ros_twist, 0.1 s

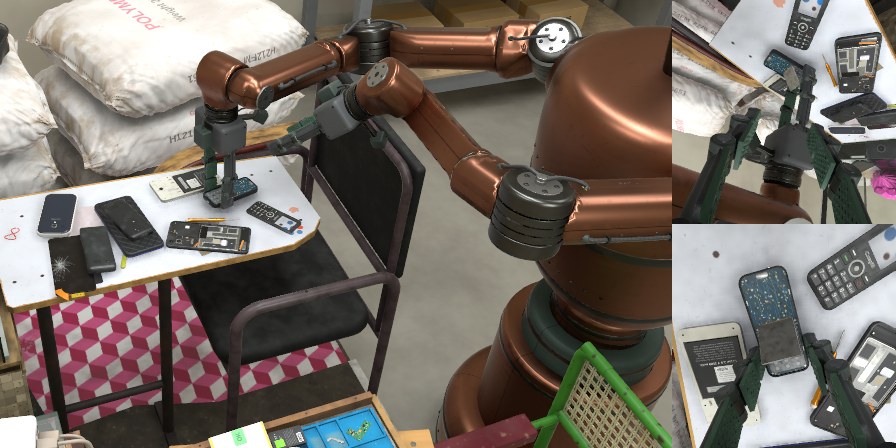R 723 -410 32, 0 1 -100, -27 96 0, 46. L 624 -317 205, 41 -58 -71, 82 57 0, 57. Camera 1178 868 1116, -38 -66 -65, -90 41 11

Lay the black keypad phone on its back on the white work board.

right_twist: {linear: {x: -0.001, y: -0.002, z: -0.020}, angular: {x: 0.00, y: 0.00, z: 0.00}}
right_gripper: {position: 0.037}
left_twist: {linear: {x: 0.000, y: 0.000, z: 0.000}, angular: {x: 0.00, y: 0.00, z: 0.00}}
left_gripper: {position: 0.057}
